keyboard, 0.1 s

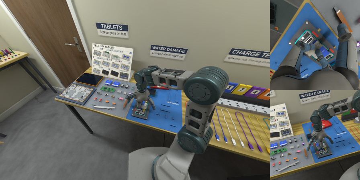R 41 586 419, 0 100 0, 29 0 96, 8, tips 0 -13 158, 98 0 156, 0 14 158, -98 0 155. Base. Camera 632, 0 72 70, 100 0 0

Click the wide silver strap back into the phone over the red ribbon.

> a1 f1 x8
